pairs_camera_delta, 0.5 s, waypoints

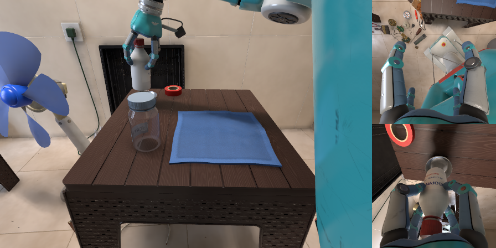R -130 -182 532, -31 77 56, -65 26 -72, 48, tips 0 -30 123, 31 0 123, 0 32 123, -32 0 123. L -139 -110 8, 0 86 52, 66 -39 64, 126, tips 0 73 123, 73 0 123, 0 -73 123, -73 0 123. Camera 259, 0 -85 -52

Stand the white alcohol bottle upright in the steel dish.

R: position x=+0 y=+35 z=+15 rotation rx=-0.6 ry=+1.6 rz=-2.7 grip=-14 thumb thumb_x=+0 thumb_y=+15 thumb_z=-6 index index_x=-24 index_y=+3 index_z=-9 middle middle_x=+0 middle_y=-24 middle_z=-10 ring ring_x=+24 ring_y=+2 ring_z=-9 | L: position x=+0 y=+0 z=+0
